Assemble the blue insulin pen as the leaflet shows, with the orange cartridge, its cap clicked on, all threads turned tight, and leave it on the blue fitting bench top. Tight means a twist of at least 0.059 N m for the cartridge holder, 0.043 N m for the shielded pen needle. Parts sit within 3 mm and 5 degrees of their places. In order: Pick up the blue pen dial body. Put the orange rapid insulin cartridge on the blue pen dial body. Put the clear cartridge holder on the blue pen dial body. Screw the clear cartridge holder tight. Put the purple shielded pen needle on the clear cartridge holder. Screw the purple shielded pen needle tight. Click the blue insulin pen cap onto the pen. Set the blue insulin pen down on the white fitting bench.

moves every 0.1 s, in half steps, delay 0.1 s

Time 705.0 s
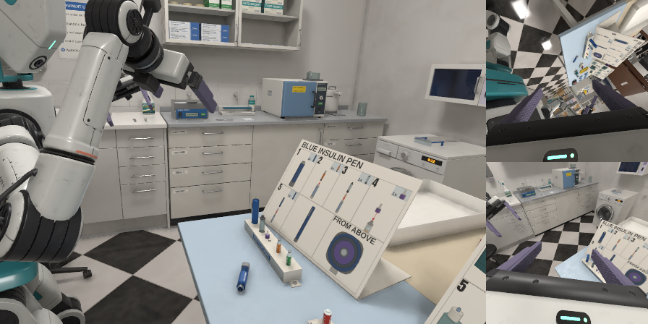C517 R470518428522550584592517466128e437550341 L410540508548550428587462532128e324557573

hold
B502500497
B506500488
B512500476
B518499464
R502502498 B523499454
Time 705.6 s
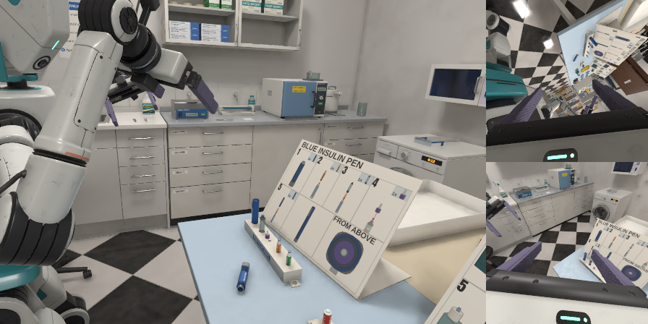C517 R472518424526550583591517461128e435550339 L416540506545550426588462528128e331557575

B528499445
L502500498 B532498437
B535498431
B536498427
R499500498 B537497425
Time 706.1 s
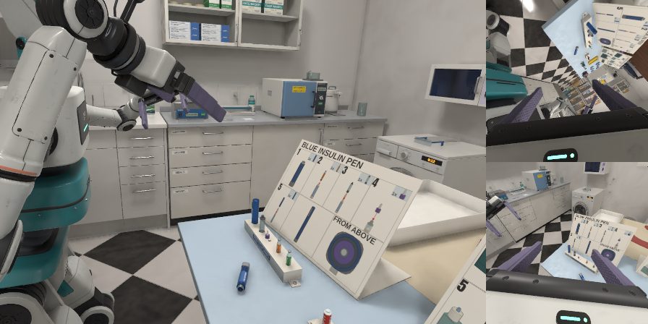C517 R479518402545550574579517441128e424551329 L444540495526550417592462506128e375557582

L500500500 B538497424
B537497426
B535498430
B532498436
B528498443
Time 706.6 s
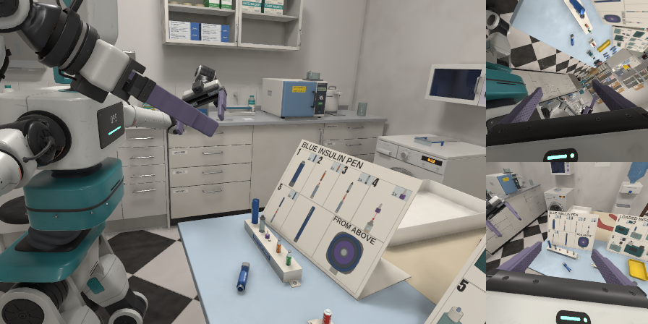C517 R480518375564550559559517421128e408551320 L473540474501550413590462480128e431557576

R500500500 B524499451
R500500500 B519499461
B513500473
R500500503 B507500485
L497498503
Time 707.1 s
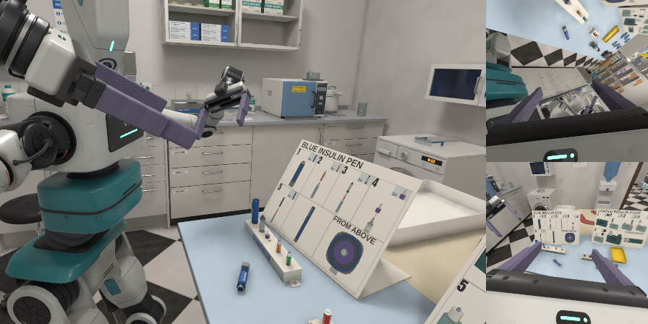C517 R478518360572550548547517413128e396551317 L486541459488550414586462466128e464557565

R500498503
hold
hold
hold
E506501
E527502
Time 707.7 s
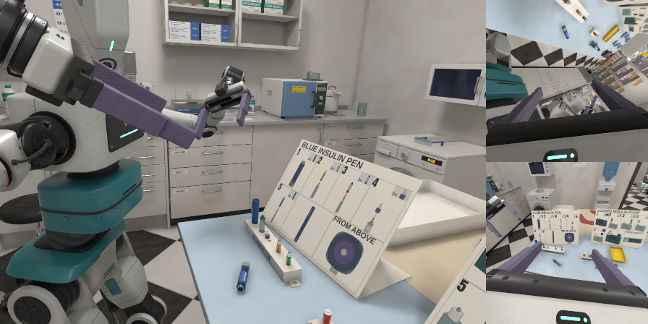C517 R478518360572550548546517413128e395550317 L485540459488550414586462466128e465557565

E558505
E587508
E602510
E595509
E569506
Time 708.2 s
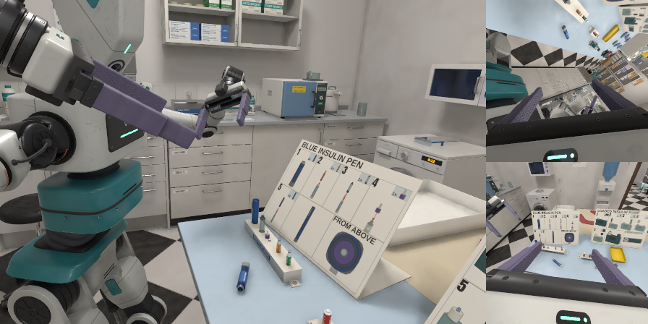C517 R478518360572550548546517413128e395550317 L485540459488550414586462466128e465557565

hold
hold
hold
hold
hold
hold
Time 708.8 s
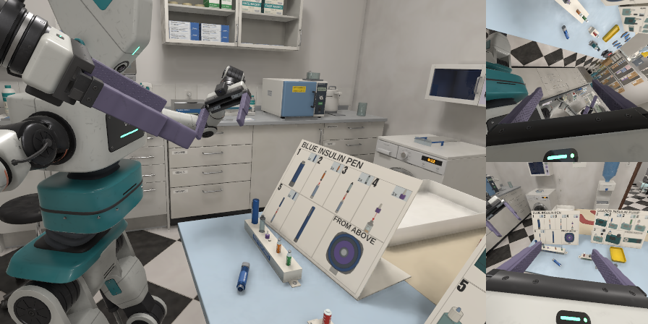C517 R478518360572550548546517413128e395550317 L485540459488550414586462466128e465557565

R502504501500500502460 L500500500500500498460
R509520504508502506460 L503506497502506491460
R517542510513506511460 L509514494506512484460
R528562514521508517500 L514518488509516477500
R533574516524510521460 L515522486510518473460
R532576519524512523460 L517524485509520471460
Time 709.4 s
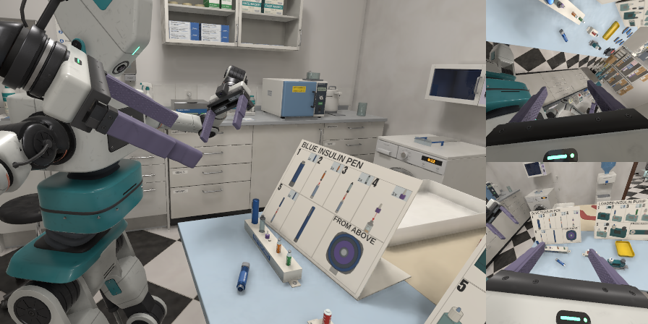C517 R482526362570551551541529414101e396555318 L487543458487554417578454458092e468557561

R530576521525510525460 L517524487509520471460
R528576522525510525460 L515524488511520470477
R526576522525512525467 L517524487511520470500
R525574525523512525500 L517524487511520470500
R525572527521510526500 L517524487513520470500
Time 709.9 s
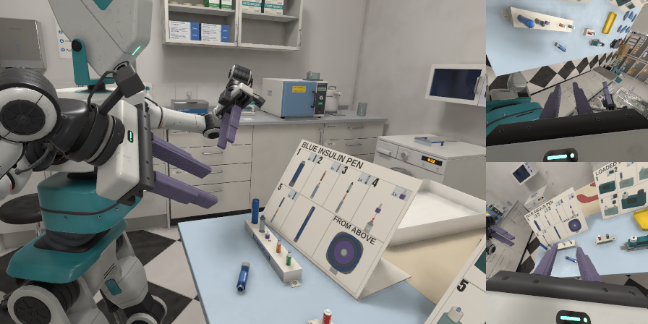C517 R490548368563554556522557421048e395564320 L492550454488565425553440440030e474556554

R521568528521510526500 L517524487513520470500
R518566529521512528500 L517524487514522472500
R514566532519512528500 L518524489514522472500
R511562534518512529500e500480494 L520524489515520471500
R504556540516512529500 L519524487516520473500
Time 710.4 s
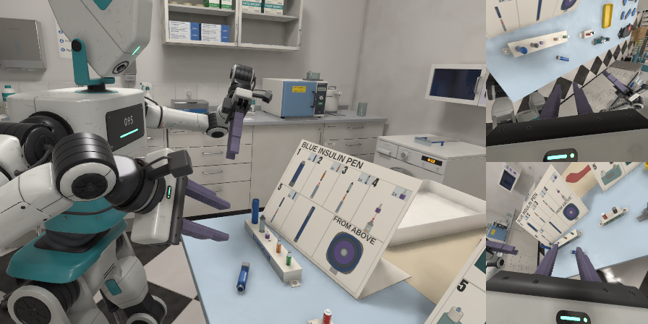C517 R496567376555557561497575433045e395565320 L497556450494576436521438424030e478553547

R499552544516512529500 L517522487516522473500
R497546544516512529500 L520524489516522473500
R494538541514512532500 L520522489516520473500
R496532534512512532500 L520522489516520473500
R499530529510514531500 L520522489518522475500
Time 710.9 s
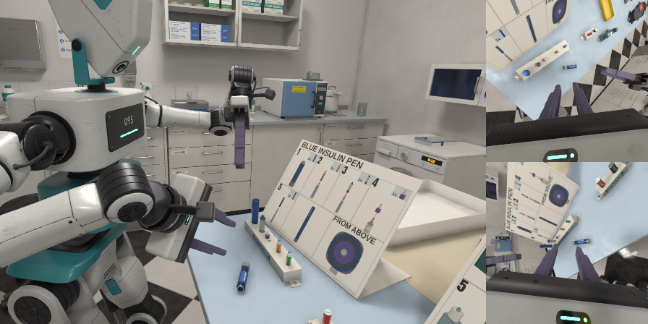C517 R496581388544562565467578447045e398558318 L502563447503586449490449414030e482549540

R502528524508514531500 L520522489518520475500
R502526518506514532500 L520522489518520475500
R506524515504516532500 L520522489520522474500
R506524515502516532500 L520522489521522476500
R507524513502516532500 L520520489521520476500
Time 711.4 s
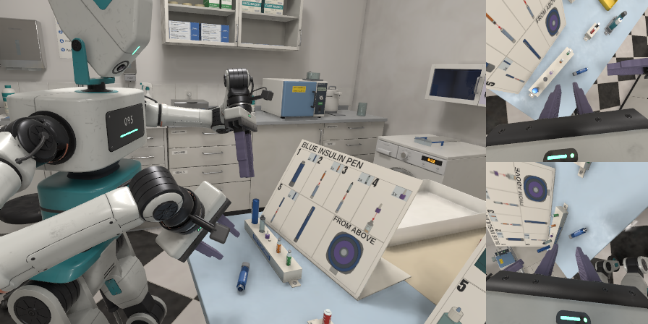C517 R496588394533569564438567459045e408564321 L507569444515592463461471412030e485545532

R507522511502518531500 L520520491519520477500
R508522508499520529500 L518518491515516480500
R508522508495520528500 L513512493513512484500
R510522506493520529500 L509508494510510489500
R510520506493522529500 L507506496506506492500
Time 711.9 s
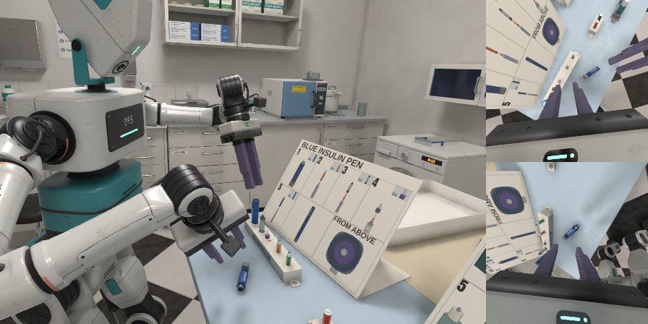C517 R498595397522578559415545472045e420568325 L512574441528593475443495418030e486542526

R510520506492522527500
R511520503490522527500 L500500500501502498500
R513520501487524524500 L500500500
R513520501486524520500
R513518501485526520500
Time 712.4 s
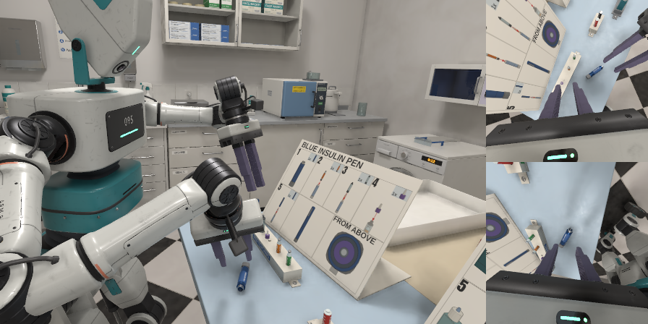C517 R501601398512587548402519490045e432569331 L513575441531592477440500420030e486542525

R513516501485526520500
R510514499487522516500
R508512500490516511500
R506508499492512508500
R504504499495508505500
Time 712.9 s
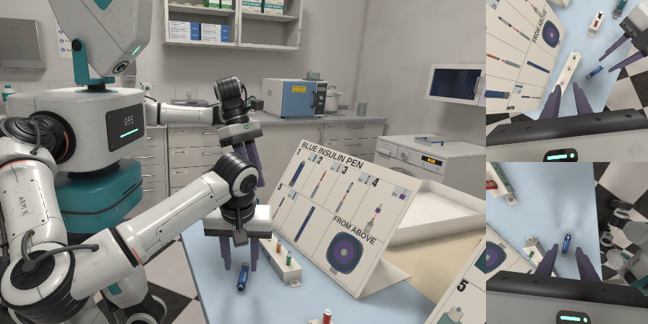C517 R504605398506594535401503510045e441568337 L513575441531592477441500420030e486542525

R500504500497504503500
hold
hold
hold
R501518506
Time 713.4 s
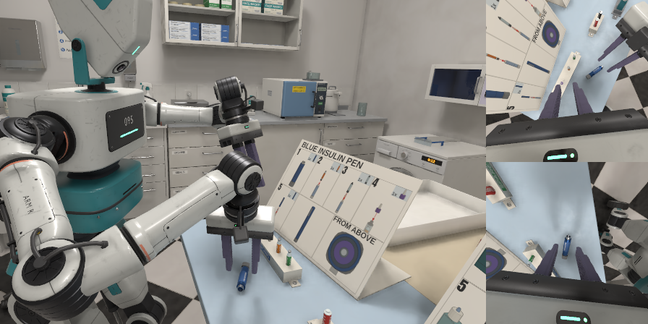C517 R505606398505595532401500514045e443568338 L513575441531592477440500420030e486542525

R502538510500502500500
R501552514
R502552516500502500500
R499538513
R501520506500500500460
